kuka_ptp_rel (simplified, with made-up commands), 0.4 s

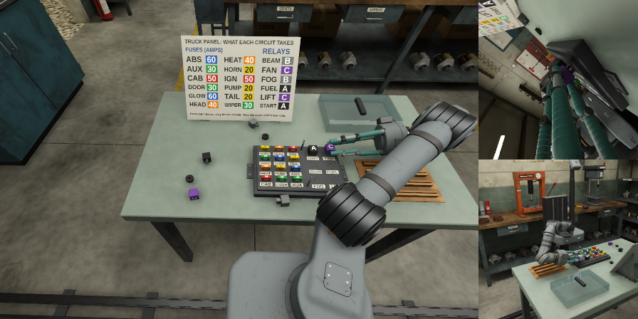R joints 20 31 66 70 -17 145 -119, 500 -126 73, 0 97 -24, -1 -24 -97, 32. Torso joints 622. Base. Head 2 54. Camera 13 171 646, 59 2 -81, 3 -100 0

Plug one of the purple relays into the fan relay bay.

PTP_REL {A1 0.21, A2 -0.28, A3 0.74, A4 -0.67, A5 0.16, A6 -0.14, A7 0.13}
GRIP(23.1)
